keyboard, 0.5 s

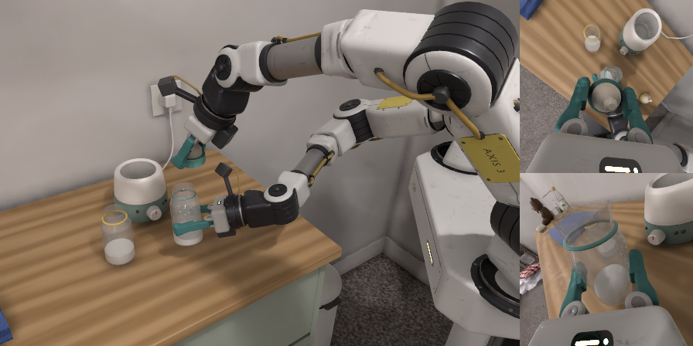R -126 564 727, -97 23 -1, 3 17 99, 60. L -104 395 699, -45 86 22, 43 0 90, 45. Camera 1531, 2 53 85, 100 -4 0

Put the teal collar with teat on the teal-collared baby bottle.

R> d25 f22 w36 i8 e17 j2 x9 L> d25 f37 w22 e4 x10
